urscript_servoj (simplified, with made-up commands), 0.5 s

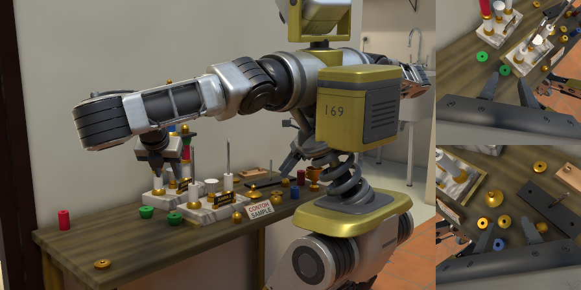R joints 5 82 -40 127 59 -34 2, 349 -255 79, 40 40 -83, 70 -71 0, 52. L joints 37 82 -55 135 74 -45 -3, 356 200 170, 35 -48 -80, -81 -59 0, 40. Torso joints 367. Base. Camera -617 893 532, 72 -65 -24, -67 -74 -1
right: servoj([0.0913, 1.4268, -0.7047, 2.2147, 1.0372, -0.5945, 0.0340])
right: rq_move(135)
left: servoj([0.6449, 1.4308, -0.9615, 2.3611, 1.2916, -0.7918, -0.0437])
left: rq_move(163)
set_torso([0.367])
set_base([0.000, 0.000, 0.0000])

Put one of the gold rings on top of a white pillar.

right: servoj([0.0857, 1.2693, -0.7624, 2.1164, 0.9867, -0.5632, -0.0895])
left: servoj([0.6711, 1.7350, -0.9043, 2.3278, 1.4863, -0.8291, 0.0377])
set_base([0.000, 0.000, 0.0002])
